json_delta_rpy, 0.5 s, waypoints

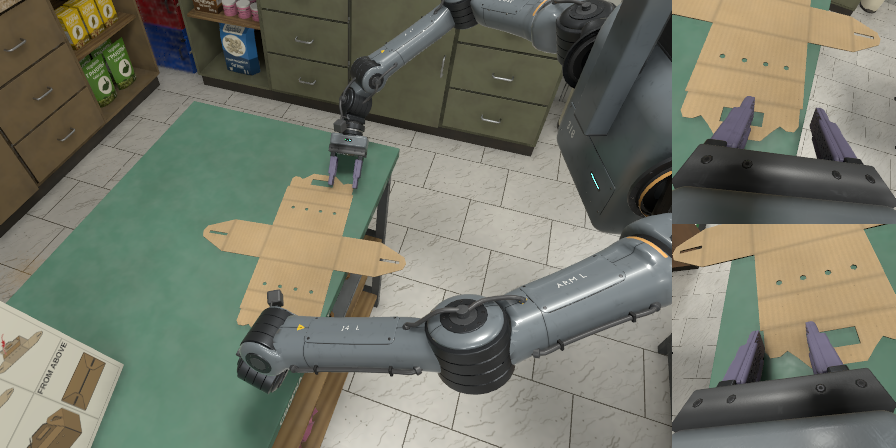R 512 -259 19, 16 73 -66, 98 -21 0, 53. L 603 167 51, -16 -73 -67, -98 21 0, 70. Base. Camera 504 636 919, 2 -64 -77, -100 -1 -2

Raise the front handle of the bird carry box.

{"right": {"position": {"x": 0.0, "y": 0.1, "z": 0.0}, "rotation": {"roll": -0.2, "pitch": 0.4, "yaw": 0.0}, "grip": 0.50}, "left": {"position": {"x": -2.4, "y": -6.8, "z": -34.6}, "rotation": {"roll": 0.0, "pitch": 0.0, "yaw": 0.1}}}
